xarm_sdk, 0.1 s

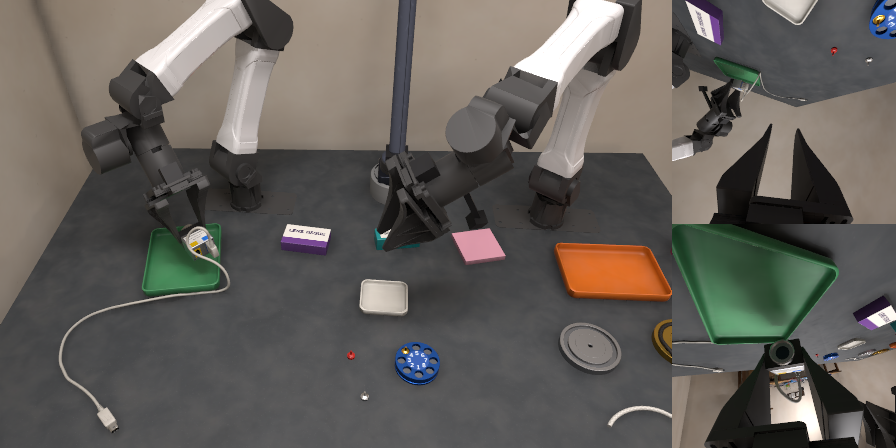R 238 -354 75, 44 46 -77, -67 74 6, 44. L 342 -15 187, 18 -82 -54, 96 28 -10, 30. Camera 918 -33 725, -74 -7 -67, -9 100 0
right.set_servo_cartesian([237.5, -354.1, 74.7, 175.4, 39.6, -140.8])
right.set_gripper_position(493)
left.set_servo_cartesian([341.6, -14.9, 186.9, -169.8, 56.6, 114.7])
left.set_gripper_position(344)

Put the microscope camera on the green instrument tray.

right.set_servo_cartesian([228.2, -368.7, 55.1, 176.6, 39.3, -144.1])
right.set_gripper_position(380)
left.set_servo_cartesian([341.7, -13.9, 186.7, -169.7, 56.4, 114.9])
